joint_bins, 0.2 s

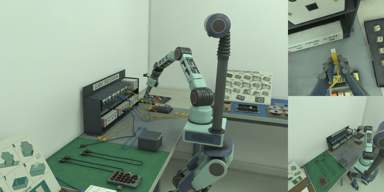R joints 54 47 9 72 14 48 -58, 536 -453 890, 37 2 -93, 2 -100 -1, 13. Torso joints 295. Base. Camera -173 1665 1536, 31 -91 -27, -95 -33 2

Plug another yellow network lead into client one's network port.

125 133 127 122 127 128 130 0 128 128 128 128
